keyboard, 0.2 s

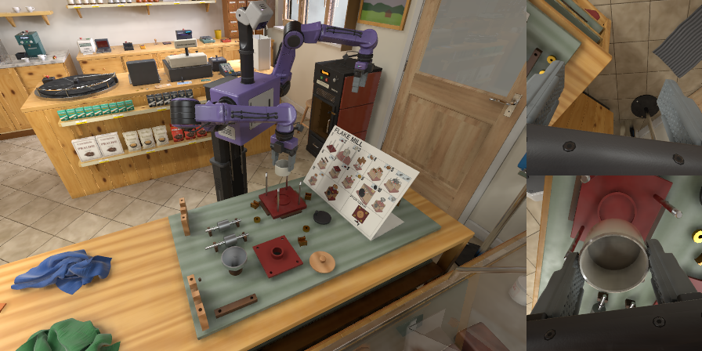R 75 597 887, 0 100 0, 81 0 -58, 63. L 470 437 1334, 0 100 0, 58 0 82, 94. Base. Camera 816, 0 59 81, 100 1 0

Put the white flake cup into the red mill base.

R> d3 f23 s3 x6
